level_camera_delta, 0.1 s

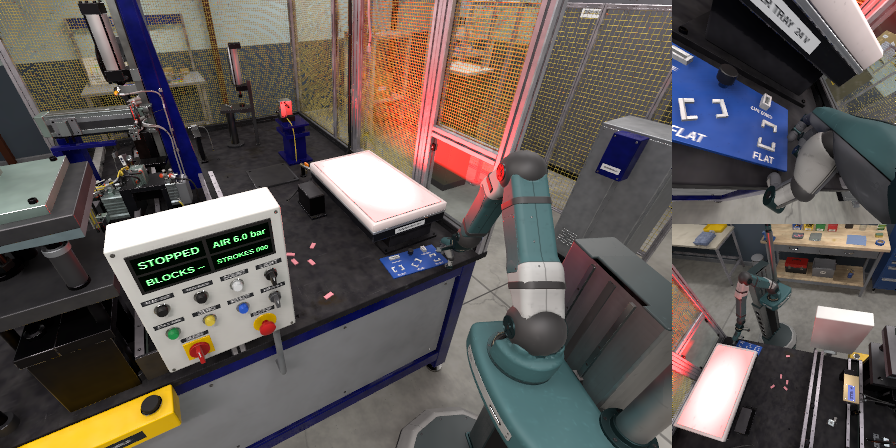R 408 870 962, 0 100 0, 2 0 100, 36, tips 15 12 111, 15 83 112, 7 44 74. Base. Camera 871, -1 58 81, 100 1 0

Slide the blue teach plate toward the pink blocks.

R475501476499494500499t500500500i501498500m500500500 B500500500
